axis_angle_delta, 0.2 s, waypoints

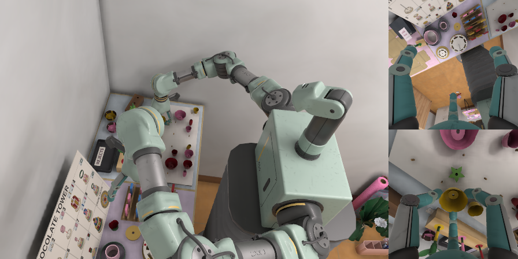R 450 -500 62, 0 0 -100, -14 99 0, 49, tips 0 -32 147, 28 16 147, -28 16 147. L 446 99 519, 0 0 -100, 0 -100 0, 142, tips 0 82 147, 71 -41 147, -71 -41 147. Base. Camera 381 515 1291, -6 -62 -78, -99 -4 11

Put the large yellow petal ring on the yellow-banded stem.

right position: 0.7 0.1 3.6; rotation: 0.02 0.02 -1.00 3.5; gripper: 3.4; thumb: 0.0 0.3 0.0; index: -0.4 -0.3 -0.1; middle: 0.4 -0.3 -0.1
left position: 0.0 0.0 0.0
base: 0.0 0.0 0.0
